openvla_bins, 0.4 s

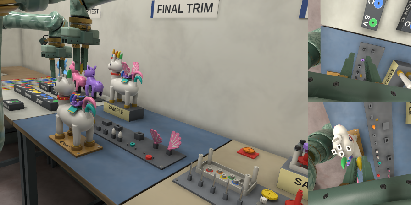R -242 -118 775, -8 96 26, 68 -14 72, 12. L -413 -120 1006, -8 96 25, 67 -13 73, 25. Base. Camera 355, 8 -96 -25

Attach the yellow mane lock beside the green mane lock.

101 123 114 128 128 128 0 128 128 128 128 128 128 59 128 128 128
